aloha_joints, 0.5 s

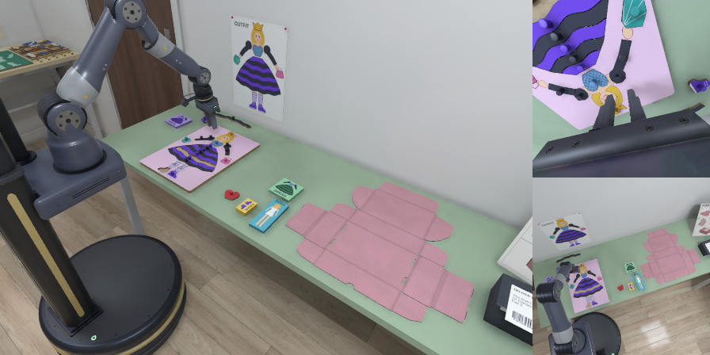R joints 11 50 83 -3 38 2, 567 -108 73, 15 -6 -99, 19 98 -3, 24. Torso joints 493. Base. Camera -288 -1034 763, 63 47 -61, 61 -79 2
[0.197, 0.869, 1.456, -0.047, 0.661, 0.031, 0.22, 0.493, 0.000, 0.000, 0.000]

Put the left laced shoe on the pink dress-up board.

[-0.034, 0.940, 1.327, -0.163, 0.631, 0.459, 0.22, 0.493, 0.000, 0.000, 0.000]
